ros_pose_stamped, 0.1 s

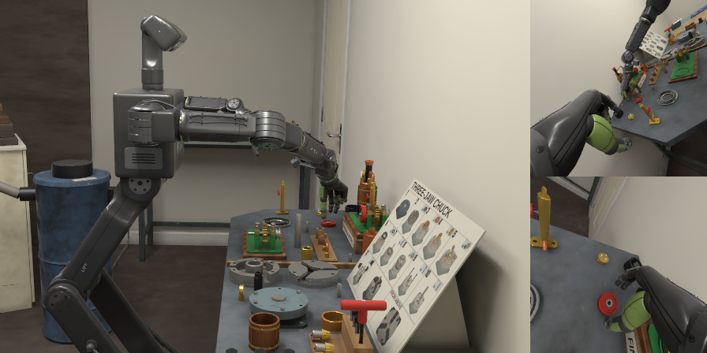R 577 81 47, 1 0 -100, 50 87 0, 64, tips 15 7 125, 24 87 125, 6 86 125, -10 40 67, -21 39 60. L 365 334 206, 27 -31 -91, -61 68 -41, 35, tips 15 -13 125, 15 -81 126, 6 -43 74, -10 -40 66, -21 -39 60. Base. Camera 305 -1729 546, 3 98 -21, 100 -3 3
right_pose: {position: {x: 0.5773, y: 0.0809, z: 0.0467}, orientation: {x: 0.257, y: 0.966, z: -0.001, w: 0.003}}
right_gripper: {position: 0.0642}
right_thumb: {thumb_x: 0.0152, thumb_y: 0.0072, thumb_z: 0.1246}
right_index: {index_x: 0.0238, index_y: 0.0866, index_z: 0.1254}
right_middle: {middle_x: 0.0060, middle_y: 0.0862, middle_z: 0.1250}
right_ring: {ring_x: -0.0098, ring_y: 0.0401, ring_z: 0.0665}
right_little: {little_x: -0.0213, little_y: 0.0388, little_z: 0.0597}
left_pose: {position: {x: 0.3654, y: 0.3340, z: 0.2056}, orientation: {x: -0.351, y: 0.912, z: -0.197, w: 0.074}}
left_gripper: {position: 0.0347}
left_thumb: {thumb_x: 0.0147, thumb_y: -0.0127, thumb_z: 0.1248}
left_index: {index_x: 0.0151, index_y: -0.0813, index_z: 0.1257}
left_middle: {middle_x: 0.0063, middle_y: -0.0434, middle_z: 0.0743}
left_ring: {ring_x: -0.0098, ring_y: -0.0403, ring_z: 0.0660}
left_little: {little_x: -0.0215, little_y: -0.0393, little_z: 0.0597}
base: {forward: 0.0000, left: 0.0000, turn_left: 0.000}

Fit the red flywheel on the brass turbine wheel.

right_pose: {position: {x: 0.5784, y: 0.0802, z: 0.0450}, orientation: {x: 0.257, y: 0.966, z: -0.001, w: 0.003}}
right_gripper: {position: 0.0644}
right_thumb: {thumb_x: 0.0154, thumb_y: 0.0069, thumb_z: 0.1246}
right_middle: {middle_x: 0.0060, middle_y: 0.0862, middle_z: 0.1249}
right_ring: {ring_x: -0.0099, ring_y: 0.0401, ring_z: 0.0666}
right_little: {little_x: -0.0211, little_y: 0.0389, little_z: 0.0598}
left_pose: {position: {x: 0.3656, y: 0.3339, z: 0.2054}, orientation: {x: -0.351, y: 0.913, z: -0.197, w: 0.074}}
left_gripper: {position: 0.0343}
left_thumb: {thumb_x: 0.0147, thumb_y: -0.0125, thumb_z: 0.1248}
left_index: {index_x: 0.0150, index_y: -0.0811, index_z: 0.1257}
left_middle: {middle_x: 0.0063, middle_y: -0.0434, middle_z: 0.0744}
left_ring: {ring_x: -0.0098, ring_y: -0.0404, ring_z: 0.0661}
left_little: {little_x: -0.0213, little_y: -0.0393, little_z: 0.0597}
base: {forward: 0.0001, left: -0.0002, turn_left: 0.000}
